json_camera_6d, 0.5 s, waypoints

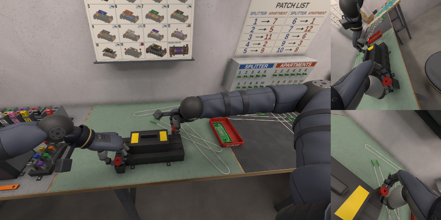R 45 84 605, 0 78 63, -18 -62 77, 20, tips 15 29 124, 23 65 125, 6 64 125, -10 43 56, -22 42 51. L -173 182 482, 0 78 63, -93 24 -29, 19, tips 17 -31 124, 24 -64 125, 6 -65 125, -10 -43 56, -22 -42 51. Base. Head -20 39. Camera 515, 0 -78 -62
{"right": {"position": [0.045, 0.084, 0.605], "rotation": [-0.983, 0.113, -0.145, -0.184, -0.617, 0.765], "gripper": 0.020, "thumb": [0.015, 0.029, 0.124], "index": [0.023, 0.065, 0.125], "middle": [0.006, 0.064, 0.125], "ring": [-0.010, 0.043, 0.056], "little": [-0.022, 0.042, 0.051]}, "left": {"position": [-0.173, 0.182, 0.482], "rotation": [0.378, 0.580, -0.722, -0.926, 0.236, -0.295], "gripper": 0.019, "thumb": [0.017, -0.031, 0.124], "index": [0.024, -0.064, 0.125], "middle": [0.006, -0.065, 0.125], "ring": [-0.010, -0.043, 0.056], "little": [-0.022, -0.042, 0.051]}, "base": [0.000, 0.000, 0.000], "head": [-0.357, 0.675]}

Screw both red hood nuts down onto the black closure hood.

{"right": {"position": [0.044, 0.083, 0.605], "rotation": [-0.963, -0.170, 0.211, 0.271, -0.598, 0.754], "gripper": 0.021, "thumb": [0.014, 0.028, 0.124], "index": [0.023, 0.066, 0.125], "middle": [0.006, 0.066, 0.125], "ring": [-0.010, 0.043, 0.056], "little": [-0.022, 0.042, 0.051]}, "left": {"position": [-0.173, 0.180, 0.483], "rotation": [-0.085, 0.622, -0.778, -0.996, -0.050, 0.069], "gripper": 0.019, "thumb": [0.017, -0.029, 0.124], "index": [0.024, -0.065, 0.125], "middle": [0.006, -0.066, 0.125], "ring": [-0.010, -0.044, 0.055], "little": [-0.021, -0.041, 0.051]}, "base": [0.000, 0.000, 0.000], "head": [-0.356, 0.675]}
